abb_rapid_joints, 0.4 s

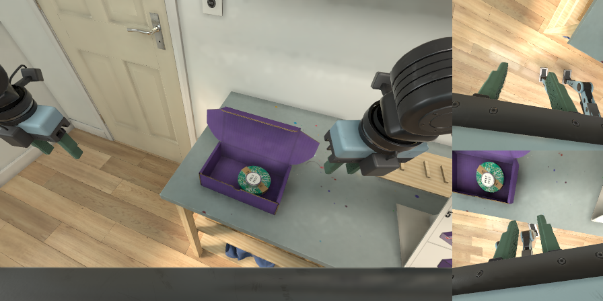R joints 99 54 -74 137 83 -99 81, 359 -208 286, 25 -1 -97, 0 -100 1, 30. L joints 85 68 -66 115 82 -95 35, 431 358 247, 13 0 -99, -16 -99 -2, 60. Torso joints 495. Base. Head 0 50. Camera 120 0 615, 65 0 -76, 0 -100 0
T_ROB_R: MoveAbsJ [98.8,53.8,-74.2,137.0,82.7,-98.7,81.2], vmax, fine, tool0;
T_ROB_R: g_MoveTo 30.2;
T_ROB_L: MoveAbsJ [85.1,68.0,-65.8,114.6,81.9,-94.6,34.9], vmax, fine, tool0;
T_ROB_L: g_MoveTo 59.6;
Set_torso [495.2];
Set_base [0.0,0.0,0.0];
Set_head [0.1,49.8];

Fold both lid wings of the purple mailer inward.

T_ROB_R: MoveAbsJ [98.8,53.7,-74.3,136.9,82.7,-98.8,81.2], vmax, fine, tool0;
T_ROB_L: MoveAbsJ [85.1,68.0,-65.8,114.6,81.9,-94.5,34.9], vmax, fine, tool0;
Set_base [9.5,64.2,-10.7];
